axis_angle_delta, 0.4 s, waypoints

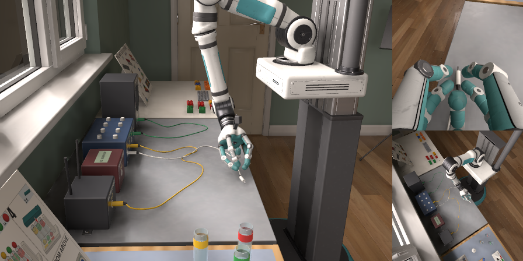R 295 215 783, -8 81 -59, 63 -41 -66, 25, tips 0 -26 147, 23 -8 147, 8 12 147, 12 -17 93, -13 -5 147. Base. Camera 625 1409 1357, -14 -93 -35, -99 14 1

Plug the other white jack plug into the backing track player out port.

position: 0.0 1.4 -3.0; rotation: 0.10 0.23 -0.97 1.1; gripper: 2.5; thumb: 0.0 0.0 0.0; index: 0.0 0.0 0.0; middle: 0.0 0.0 0.0; ring: 0.0 0.0 0.0; little: 0.0 0.0 0.0
base: 0.0 0.0 0.0
